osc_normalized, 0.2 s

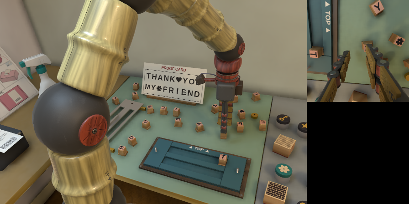R 445 -305 81, -2 0 -100, 98 -20 -2, 33. Base. Camera -248 -199 675, 81 14 -57, 10 -99 -11

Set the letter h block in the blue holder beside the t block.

[0.090, -0.015, -0.072, -0.005, 0.006, 0.055, 0.51, 0.000, 0.000, 0.000]
